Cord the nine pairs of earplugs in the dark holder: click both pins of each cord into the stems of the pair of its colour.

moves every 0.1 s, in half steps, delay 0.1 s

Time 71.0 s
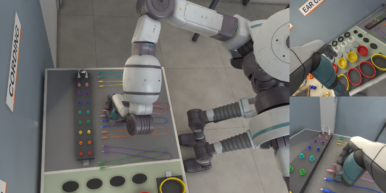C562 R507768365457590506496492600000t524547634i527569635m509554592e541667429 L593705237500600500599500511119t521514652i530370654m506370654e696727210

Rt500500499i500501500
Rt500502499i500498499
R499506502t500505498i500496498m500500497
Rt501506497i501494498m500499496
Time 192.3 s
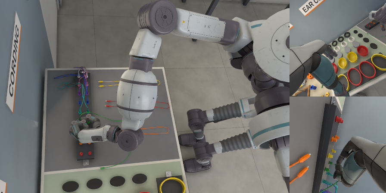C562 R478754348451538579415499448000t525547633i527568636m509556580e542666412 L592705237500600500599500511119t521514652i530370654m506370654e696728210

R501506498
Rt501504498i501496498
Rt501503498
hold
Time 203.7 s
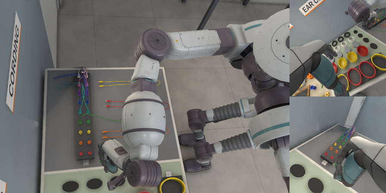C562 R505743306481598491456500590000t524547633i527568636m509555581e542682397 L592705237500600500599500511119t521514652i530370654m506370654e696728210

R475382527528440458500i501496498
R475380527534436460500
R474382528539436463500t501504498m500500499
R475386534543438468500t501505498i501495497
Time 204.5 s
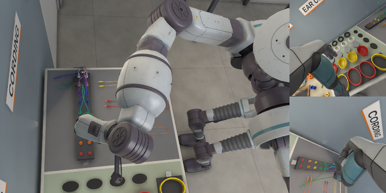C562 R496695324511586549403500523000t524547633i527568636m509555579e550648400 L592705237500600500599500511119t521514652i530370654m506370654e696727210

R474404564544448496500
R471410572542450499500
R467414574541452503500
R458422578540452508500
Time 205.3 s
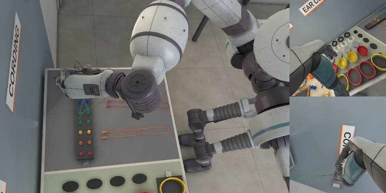C562 R471664354459543580411499455000t524547633i527568636m509555579e557630427 L593705237499600500599501511119t521514652i530370654m506370654e696728210

R431592524513480506500e461566541
R457620514508488506500e466560523
R478626507505494503500
R495630504t500506497i501494496
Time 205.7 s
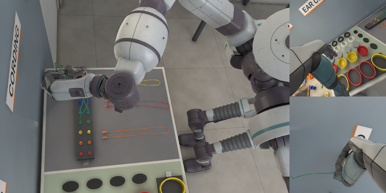C562 R463684357452538579414500448000t524547633i527568636m509555579e550642433 L592705237500600500599500511119t521514652i530370654m506370654e696727210

R501632503500498500500i502493496
R506632499i501494496
R511628498i502493496
R526626493t501506497i501494496
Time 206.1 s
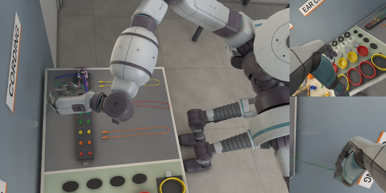C562 R463712357451537579415500448000t524547633i528568636m509555579e545654431 L592705237500600500599500511119t521514652i530370654m506370654e696727210

R538620490i501493496
R557608483t501507497e487540469
R571594477e492528466
R573576477e492528468
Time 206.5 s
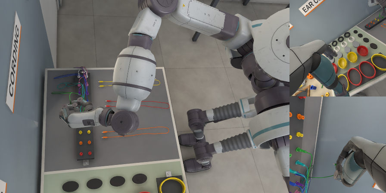C562 R474735354451537579415500447000t524547633i527568636m509555579e542663426 L592705237500600500599500511119t521514652i530370654m506370654e696727210

R565566479
R549562485
R536558490
R523548491t501504498i501495497
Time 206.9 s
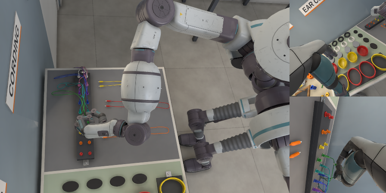C562 R485748350451537579415500447000t524548633i527568636m509555579e540669420 L593705237500600500599500511119t521514652i530370654m506370654e697727210

R513534494i501496497
R507520497t501502499i501497498
Rm500500501
hold
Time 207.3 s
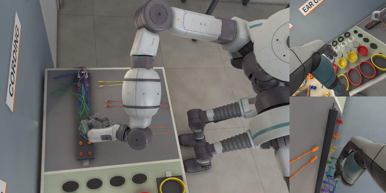C562 R487753349451537579415500448000t524547633i528568635m509555579e540672419 L592705237500600500599500511119t521514652i530370654m506370654e696727210

Rm500500502
R499500502
R499504502498500503500
R498508503497500505500
R499510502
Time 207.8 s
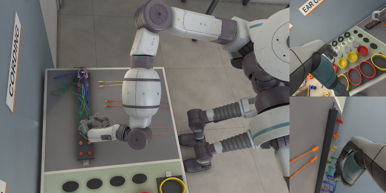C562 R487753350451538579415498448000t524547633i528568635m509555581e540673419 L593705237500600500599500511119t521514652i530370654m506370654e697727210

R500508500
R500506500
R500504500
Rm500500499
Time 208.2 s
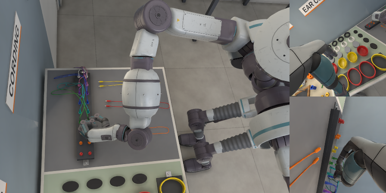C562 R487754350451538578415497448000t524547633i528568635m509555581e540673419 L593705237500600500599500511119t521514652i530370654m506370654e697727210

Rt501503498i500496498
Rt501506497i501494497
Rt502513494i502488493m500500501
R500502500t503519490i504482489
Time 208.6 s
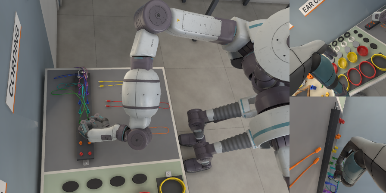C562 R487754350451538578415497448000t524547633i528568635m509555580e540673419 L593705237500600500599500511119t521514652i530370654m506370654e696727210

R500504500m500500499
R501508498i504482487
R501512498t504520487i505479485
R504518498t505523485i506477483
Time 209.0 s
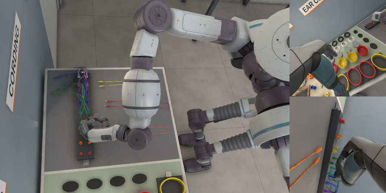C562 R487755350451538578415497448000t524548633i527568636m509555579e540674418 L593705237500600500599500511119t521514652i530370654m506370654e696727210

R504524498t505525483i506475480
R502528497i506475481
hold
R503520499
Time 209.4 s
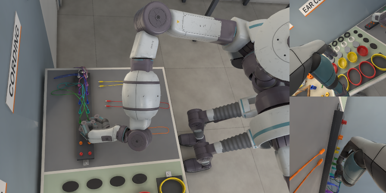C562 R487757349451537578415496448000t522549633i527568636m509555579e539675417 L593705237499600500599501511119t521514652i530370654m506370654e696727210

hold
hold
R502510501t504513493i503486492
R502502501t501500500i500499500
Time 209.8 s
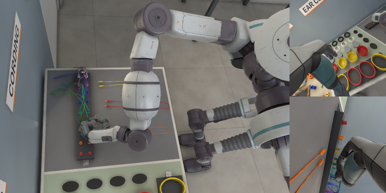C562 R487757349450538578415496448000t522549633i527568636m509555579e539675418 L593705237499600500599501511119t521514652i530370654m506370654e697727210

R500500500t500499500i500501500
hold
Rt500499500i500502500
R500496500t500498500
R503484495t500495500i499506500m500500501e499500504
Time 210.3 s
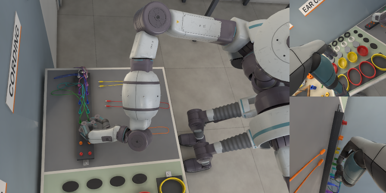C562 R488757349451538578415497448000t522548633i527570636m509555579e540674418 L593705237500600500599500511119t521514652i530370654m506370654e697727210

R508472491498502499500t501495500i499505499m500499506e502490501
R511464498489514495500t502496500m500500507e501492510
R512464511479528491500m500500507
R510478531467542488500m500500507
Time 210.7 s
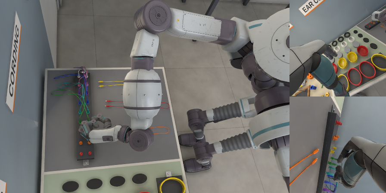C562 R490751349456543579412497453002t523542633i527575635m509555585e540674420 L593705237500600500599500511119t521514652i530370654m506370654e696728210

R509492547458552487500m500499506
R508502560452558489500i500499500m500500505e498508561
R509502566447562496500e504484563
R513500567446564502500e511456565 Le500498500
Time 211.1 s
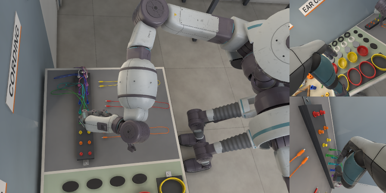C562 R493751359490569571401495490002t524542633i527575635m509554592e539675432 L592705237500600500599500511119t521514652i530370654m506370654e696727210

R518502567445566507500e519436566
R518502567445566514500e525432574
R518500567448564520500e522466589
R521504569452564525500e519504602
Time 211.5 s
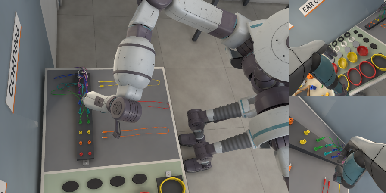C562 R497752371509592538408494538002t524542633i527574635m509555593e543664448 L593705237500600500599500511119t521514652i530370654m506370654e696727210

R521506569454564532500
R523510566460564538500
R525512563465564542500e521498565
R524514557471560543500e517494543
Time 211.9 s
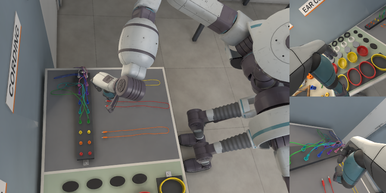C562 R502754384495600505437493577002t524542633i527574635m509555593e548668467 L592705237499600500599500511119t521514652i530370654m506370654e696728210

R523514552478556543500e510504528
R519520544486548539500e501512510
R513522535492540533500e497494491
R509522523497528522500e495488479
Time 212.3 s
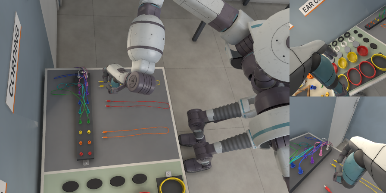C562 R505757394465594497472493596002t524542633i527574635m509555593e549668471 L593705237500600500599500511119t521514652i530370654m506370654e696727210

R506524513498518513500
R504518505
hold
hold
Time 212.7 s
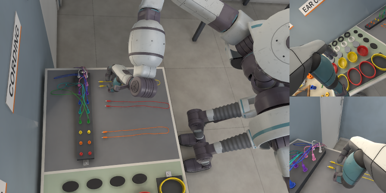C562 R506761396457590500483492598002t524542633i527574635m509555593e548668469 L592705237500600500599500511119t521514652i530370654m506370654e696727210

R500500500
R498500499
R489502498
R479504498
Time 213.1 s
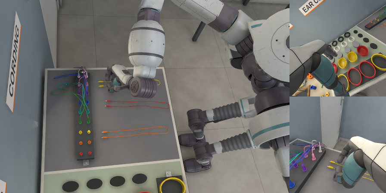C562 R505761396457590500483492598002t524542633i527574635m509555593e548669469 L593705237500600500599500511119t521514652i530370654m506370654e696727210

R473512497
R473518497
R482526498
R493528500
